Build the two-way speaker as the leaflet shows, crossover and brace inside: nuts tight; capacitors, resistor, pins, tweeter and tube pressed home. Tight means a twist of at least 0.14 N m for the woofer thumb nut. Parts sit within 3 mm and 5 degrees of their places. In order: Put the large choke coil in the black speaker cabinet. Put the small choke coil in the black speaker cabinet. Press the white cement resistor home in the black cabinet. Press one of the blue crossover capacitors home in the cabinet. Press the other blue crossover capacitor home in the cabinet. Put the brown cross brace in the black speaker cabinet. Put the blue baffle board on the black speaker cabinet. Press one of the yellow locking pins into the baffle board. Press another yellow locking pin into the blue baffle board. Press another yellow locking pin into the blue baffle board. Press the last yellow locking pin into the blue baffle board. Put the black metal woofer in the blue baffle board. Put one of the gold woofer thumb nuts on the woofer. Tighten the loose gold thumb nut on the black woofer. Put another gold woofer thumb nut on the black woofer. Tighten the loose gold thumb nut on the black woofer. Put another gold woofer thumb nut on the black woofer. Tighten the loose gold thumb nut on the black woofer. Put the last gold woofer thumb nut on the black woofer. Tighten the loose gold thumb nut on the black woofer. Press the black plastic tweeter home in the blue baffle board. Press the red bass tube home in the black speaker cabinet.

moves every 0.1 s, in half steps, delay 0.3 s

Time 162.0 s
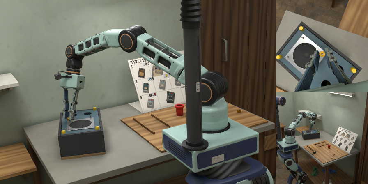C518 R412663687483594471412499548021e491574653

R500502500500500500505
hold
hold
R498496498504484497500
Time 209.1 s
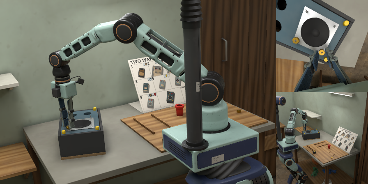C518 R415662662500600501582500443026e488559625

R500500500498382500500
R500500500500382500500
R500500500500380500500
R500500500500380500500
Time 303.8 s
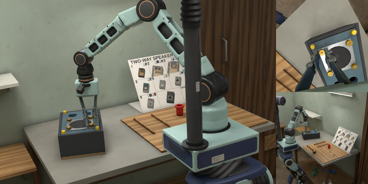C518 R438663666499600500400499494019e510546642

R498500500502620500500
R496500501502620500500
R496500501500620500500
R496500501500622500500
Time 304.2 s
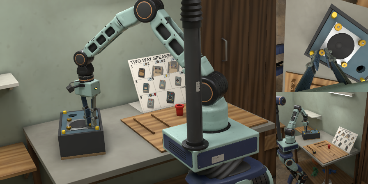C518 R438663666499600500426500567019e507545636

R496500501500620500500
R496500503500620500500
R496500503500622500500
R498500502502618500500
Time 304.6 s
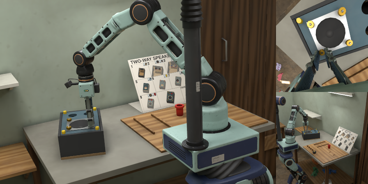C518 R439663666500600500507500600019e504545630

R498500502502618500500e483506464
R498500502502622500500
R498500502502622500500
R498500502502620500500
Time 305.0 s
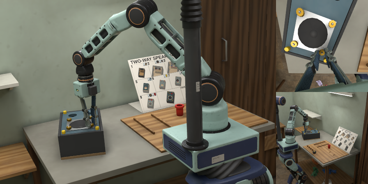C518 R439663666500600500581500558019e500546624

R498500502502618500500
R500500502502622500500
R500500502502622500500e479516463
R500500502500620500500
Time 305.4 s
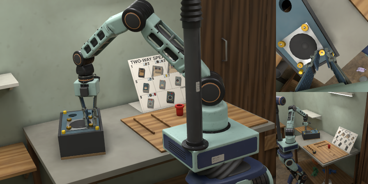C518 R439663666500600500596500473019e497548617

R500500502500620500500
R500500500500620498500
R500500500500622498500
R500500500500616498500e477526465
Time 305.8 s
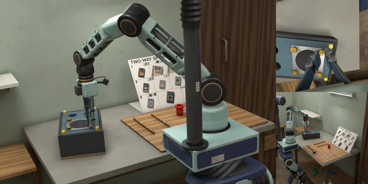C518 R439663666500600500539500408019e493551610

R500500500500586500500
R500500500502552500500
R500500500502526500500
hold
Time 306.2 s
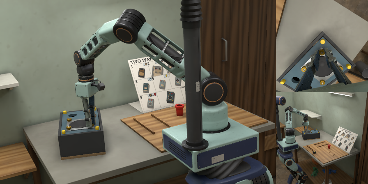C518 R439663666500600500446500416019e488556603

hold
R500500500500500500510
R500500500500500500506
hold
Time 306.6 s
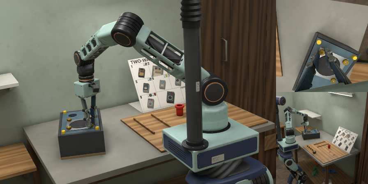C518 R439663666500600501433500426019e488556601

hold
R500500500500492498500
R500496500500450498500
R500492500500406500500
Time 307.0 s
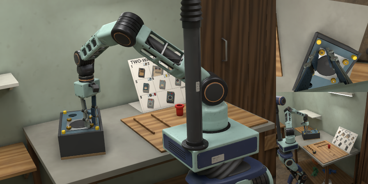C518 R439663666499600501433500426026e488556602

R500492502500384502500
R502496502500382500500
R500500500500380500500
R500500500500382500500
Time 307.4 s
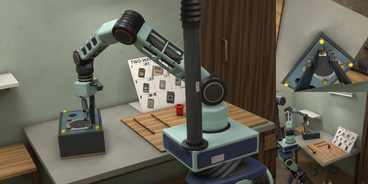C518 R439662666500600501464501407026e490554604

R500498500500382500500e516488526
R498498500500378500500
R498500498500378500500
R500500500500382500500
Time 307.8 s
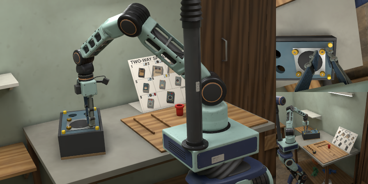C518 R439662666500600501549501413026e494550611

R500500500498382500500
R500500500498382500500
R500500500500380500500
R500500500500380500500
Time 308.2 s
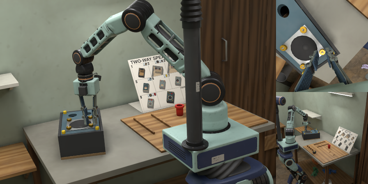C518 R438662666500600501599500484026e498547618

R500500500500382500500
R500500500500382500500e511496523
R500500500500382500500
R500500498500380500500
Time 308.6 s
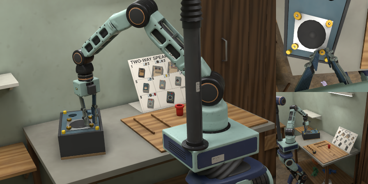C518 R438662666500600501574499567026e501546624

R500500500500380500500
R500502500500384500500
R500506500500404500500
R500508500500428500484
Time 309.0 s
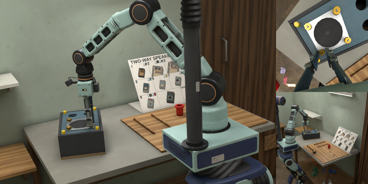C518 R438662666500600501495499600026e504545630

R500506500500460500500
hold
R498500502500500500500
hold
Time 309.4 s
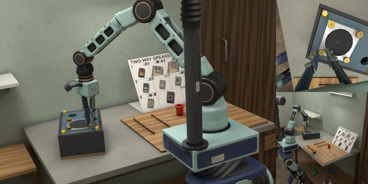C518 R438663666499600501430499571024e507545635

hold
R498502502500550500500
R498502502500600500500
R498502502500618500500e483500466
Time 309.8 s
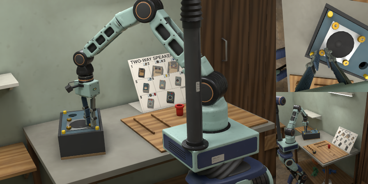C518 R438663666499600501425499567019e507545636

R498502502500622500500
R498502502500622500500
R500502502500622500500
R500502502500622500500
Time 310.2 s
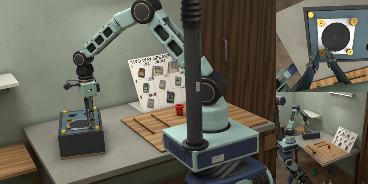C518 R438663666500600500474499597019e505545632

R500502500500622500500
R500502500500622500500e481508464
R500502500500618500500
R500502500500620500500
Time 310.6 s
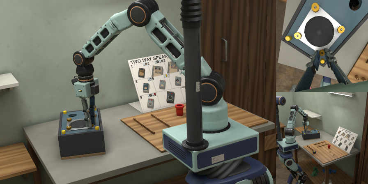C518 R438663666500600500559500581019e502546626

R498502500500618500500
R498502500500620500500
R498502500500620500500
R498502500500618498500
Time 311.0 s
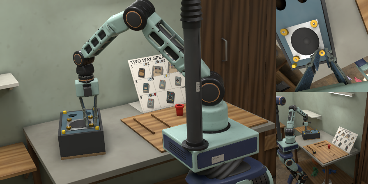C518 R439663666500600500600500504019e498547619

R498502500500614498500e477518465
R498502500500594500500
R498502500502568500500
R498502500502536500500
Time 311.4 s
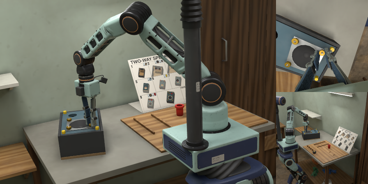C518 R439663666500600500567500425019e495549613

R498502500500514500500
hold
hold
R500502502500500500510
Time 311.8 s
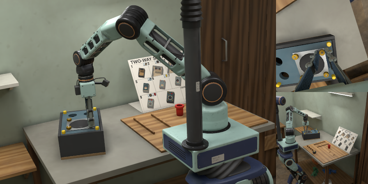C518 R439663666500600501522501402021e492552609

R500502502500500500506
R500500500
hold
hold
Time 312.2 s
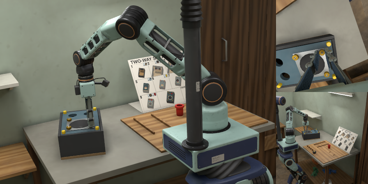C518 R439663666500600501521500402023e492552609

hold
R500486500
R506472501500500500503
R533462506500496500500
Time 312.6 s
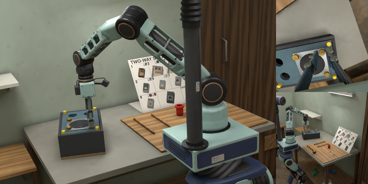C518 R439663666500600501521500402027e492552609

R564462511500492498507
R591474516499488496500
R612490519501486496505
R620506522501486496500
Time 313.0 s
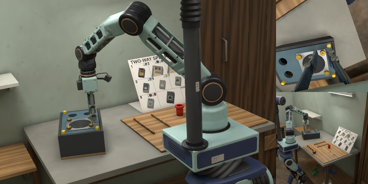C518 R443657667500600501523501403032e495548608

R620512522501484494504
R622516523501484494500e546474510
R620516520501486494505
R622518519501486494500
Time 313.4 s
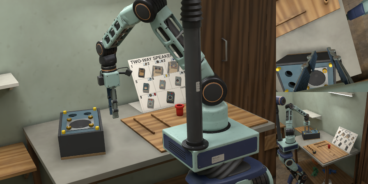C518 R471656672503600502534501406043e511537610

R618518522501484494504
R620518522503484494500
R618518520503486494505
R620518520503486495500
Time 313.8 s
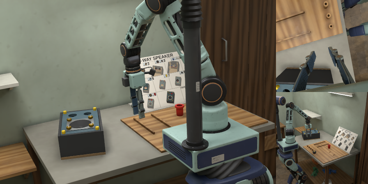C518 R497660676506600503545500411052e521532614

R618518524503484495504
R620516524503484494500
R618516522503486494505
R620518522503486495500
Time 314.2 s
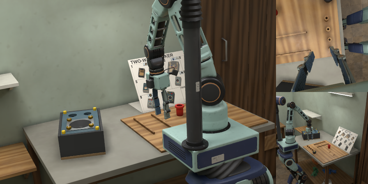C518 R520663680508599506554501416059e529529617

R620520522503486495504
R618522524503486494500
R612526523503486494503
R596530521503488495500
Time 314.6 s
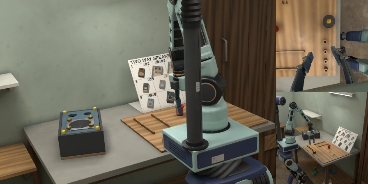C518 R549667685510599509564500423071e537528625

R579532517503490495500
R548528512503494495500
R523524507
R506514503
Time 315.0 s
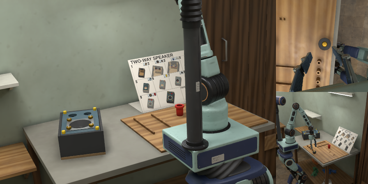C518 R570673689512599511571500430074e542530636

hold
hold
R500514500
R500528500
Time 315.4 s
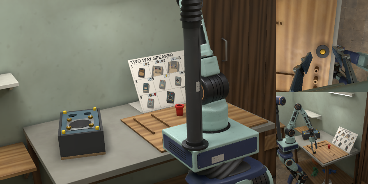C518 R573677689513598512572499430074e543532641

R502532500
R500526498
R500514500
R500506500
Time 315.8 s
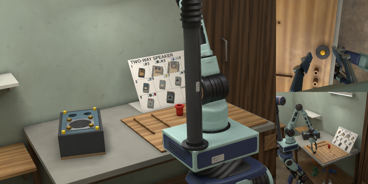C518 R573681689513598512572499430074e543533644

hold
R500500500500498502466
hold
R500498500500500500500
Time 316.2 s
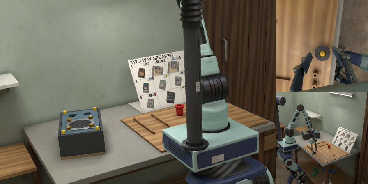C518 R573684689513598512572499430074e545535648

hold
R500500500
hold
hold
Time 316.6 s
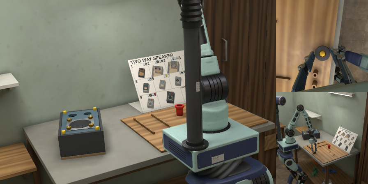C518 R573683689513598513572500431053e545535648

hold
R500486500
R496470501
R472452502500492500500
R446440505500484500500
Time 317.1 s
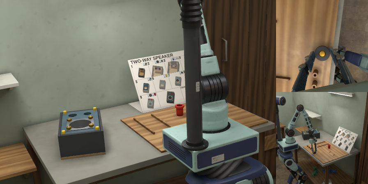C518 R573683689513598513572500431052e545535648

R416444508500474498500
R392458511500468498500
R383470512498466500500
R381476512498464502500
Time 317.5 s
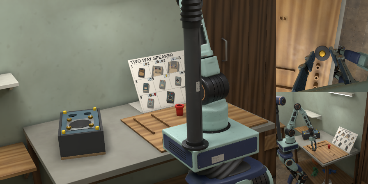C518 R568674690512598514576500435052e542530636

R379480513500462502500
R379484513500462502500
R377484513500462502500
R377482513500462502500
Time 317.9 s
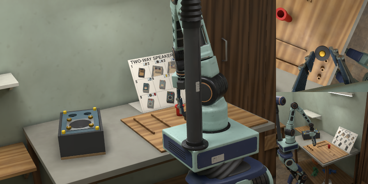C518 R543666693509598516590499456052e537529626

R379482513500464502500e462512499
R377482513500464502500
R375482513500462502500
R377482515500462502500
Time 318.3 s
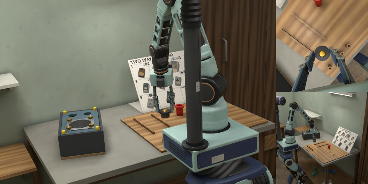C518 R517663696504598518599499483052e531530625

R379482515500462502500
R379482513500462502500
R379482513500464502500
R379482513500464502500
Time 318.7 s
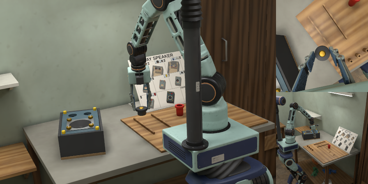C518 R490659699499598518599499510052e522533626

R379484513500464502500
R379484515500462502500
R381484514500462502500
R381484512500464502500
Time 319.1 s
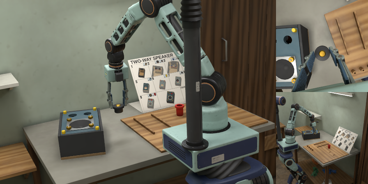C518 R463655701495599516593499537052e513539630

R379486513500464502500
R381492512500464502500
R399502512503470504500
R419508511503476504500
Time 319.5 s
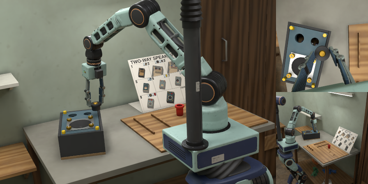C518 R437652704491599514579499561052e502549637

R448514507501484504500
R474516504500492502500
R490510501
hold
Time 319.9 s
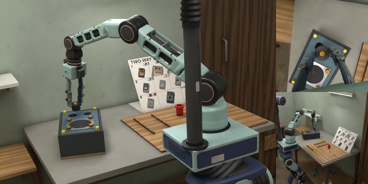C518 R415652707488599511563499578052e491565645

hold
hold
R502508500500500502500
R502518500503500504500
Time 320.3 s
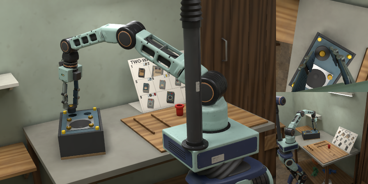C518 R411655707487598511560499580052e489569646

R502520500
R500516500
R500516500
R500514500
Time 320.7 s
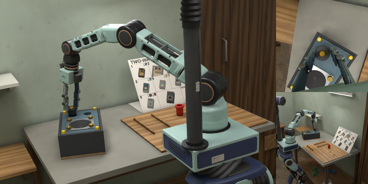C518 R412658707485598512560500580052e490568646

R500508500
hold
hold
hold
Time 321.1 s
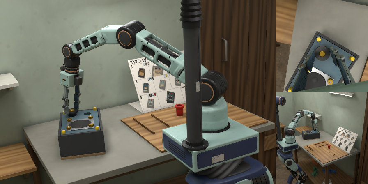C518 R412661707485598512560499580052e489569646

R500510500
R500520500
R500524500
R500524500
R500524500
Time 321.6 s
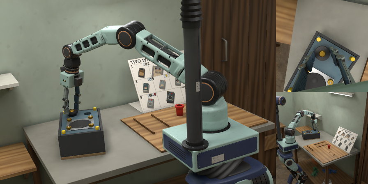C518 R412662707485598512560499580052e489569646

R500532500
hold
hold
R500522500e491510495
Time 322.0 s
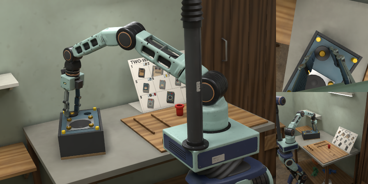C518 R412664707484598512560500580053e489570647

R500512500
R500502500
R500494500
R500492500
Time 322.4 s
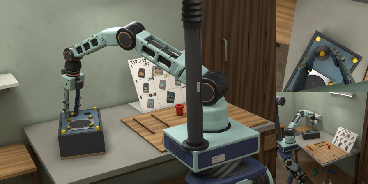C518 R412664707484598512560500580053e489570646

hold
hold
R500496500
R500500500500500500510
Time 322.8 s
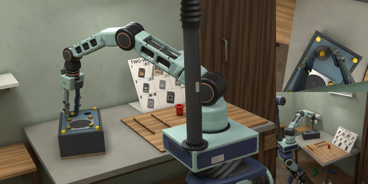C518 R412664707485598512560500580052e489570646

R500500500500500500507
hold
hold
hold
hold
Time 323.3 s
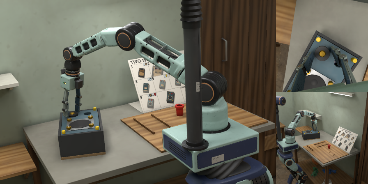C518 R412664707485598512560500580060e488570646

R500488500
R504472501
R527458508500504500500
R555454517500510498500
R584464527498516498500
